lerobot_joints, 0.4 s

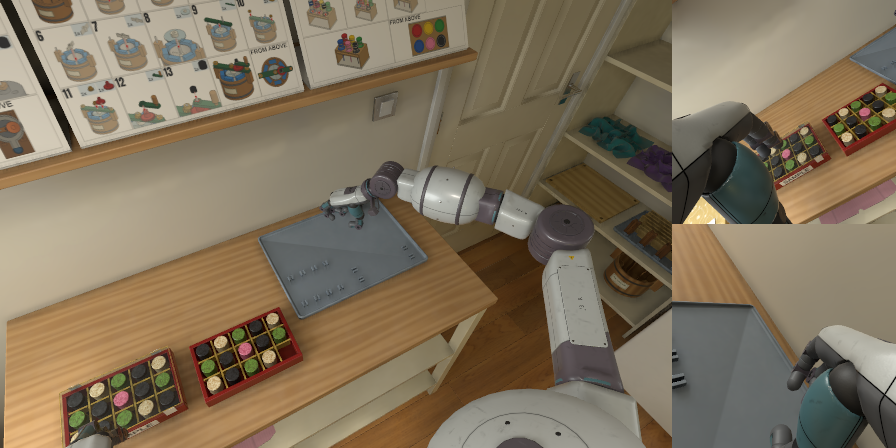R joints 134 43 -105 79 102 -44 -5, 928 -205 74, 3 3 -100, 79 61 4, 28, tips 24 24 133, 25 91 136, 9 54 93. L joints 98 115 -28 132 108 -77 30, 425 450 331, 0 -1 -100, -100 -1 0, 119, tips 21 14 152, 30 -130 154, 6 -130 154. Torso joints 323. Base. Camera 199 222 1024, 58 -32 -75, -47 -88 1
{"right_j1.pos": 134.4, "right_j2.pos": 43.4, "right_j3.pos": -105.2, "right_j4.pos": 78.9, "right_j5.pos": 102.3, "right_j6.pos": -44.2, "right_j7.pos": -4.8, "right_grip.pos": 24, "right_thumb_x.pos": 24.2, "right_thumb_y.pos": 24.3, "right_thumb_z.pos": 133.3, "right_index_x.pos": 24.7, "right_index_y.pos": 91.4, "right_index_z.pos": 135.6, "right_middle_x.pos": 8.8, "right_middle_y.pos": 54.3, "right_middle_z.pos": 92.5, "left_j1.pos": 98.4, "left_j2.pos": 114.5, "left_j3.pos": -27.5, "left_j4.pos": 132.5, "left_j5.pos": 107.8, "left_j6.pos": -76.6, "left_j7.pos": 29.8, "left_grip.pos": 100, "left_thumb_x.pos": 21.5, "left_thumb_y.pos": 13.7, "left_thumb_z.pos": 151.9, "left_index_x.pos": 29.9, "left_index_y.pos": -129.6, "left_index_z.pos": 153.6, "left_middle_x.pos": 5.8, "left_middle_y.pos": -130.1, "left_middle_z.pos": 154.5, "t1.pos": 322.7, "forward.pos": 0.0, "left.pos": 0.0, "turn_left.pos": 0.0}

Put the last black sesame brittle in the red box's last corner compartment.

{"right_j1.pos": 130.3, "right_j2.pos": 40.7, "right_j3.pos": -101.0, "right_j4.pos": 61.8, "right_j5.pos": 109.8, "right_j6.pos": -48.2, "right_j7.pos": -19.8, "right_grip.pos": 24, "right_thumb_x.pos": 24.3, "right_thumb_y.pos": 24.2, "right_thumb_z.pos": 133.5, "right_index_x.pos": 24.8, "right_index_y.pos": 92.1, "right_index_z.pos": 134.9, "right_middle_x.pos": 8.8, "right_middle_y.pos": 54.4, "right_middle_z.pos": 92.7, "left_j1.pos": 98.4, "left_j2.pos": 114.6, "left_j3.pos": -27.8, "left_j4.pos": 132.6, "left_j5.pos": 107.7, "left_j6.pos": -76.5, "left_j7.pos": 29.8, "left_grip.pos": 100, "left_thumb_x.pos": 21.5, "left_thumb_y.pos": 13.7, "left_thumb_z.pos": 151.9, "left_index_x.pos": 29.9, "left_index_y.pos": -129.6, "left_index_z.pos": 153.6, "left_middle_x.pos": 5.8, "left_middle_y.pos": -130.1, "left_middle_z.pos": 154.5, "t1.pos": 324.0, "forward.pos": 0.0, "left.pos": 0.1, "turn_left.pos": 0.0}
